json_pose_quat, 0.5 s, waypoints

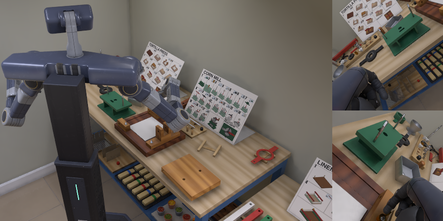R 471 -277 92, 0 0 -100, 63 77 0, 7, tips 14 31 125, 15 63 125, 7 44 75, -10 40 66, -21 39 59. L 389 367 207, 0 0 -100, -70 71 0, 9, tips 18 -30 107, 18 -64 108, 7 -44 74, -10 -40 66, -21 -39 60. Base. Camera -1198 -497 1172, 83 8 -54, 10 -99 1
{"right": {"position": [0.471, -0.277, 0.092], "rotation": [0.000, -0.336, -0.942, 0.001], "gripper": 0.007, "thumb": [0.014, 0.031, 0.125], "index": [0.015, 0.063, 0.125], "middle": [0.007, 0.044, 0.075], "ring": [-0.010, 0.040, 0.066], "little": [-0.021, 0.039, 0.059]}, "left": {"position": [0.389, 0.367, 0.207], "rotation": [0.001, 0.380, -0.925, 0.000], "gripper": 0.009, "thumb": [0.018, -0.030, 0.107], "index": [0.018, -0.064, 0.108], "middle": [0.007, -0.044, 0.074], "ring": [-0.010, -0.040, 0.066], "little": [-0.021, -0.039, 0.060]}, "base": [0.000, 0.000, 0.000]}

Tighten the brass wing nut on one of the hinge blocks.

{"right": {"position": [0.471, -0.276, 0.092], "rotation": [-0.001, -0.536, -0.844, 0.002], "thumb": [0.017, 0.032, 0.124], "index": [0.015, 0.062, 0.125], "ring": [-0.010, 0.041, 0.066]}, "left": {"little": [-0.021, -0.039, 0.059]}}
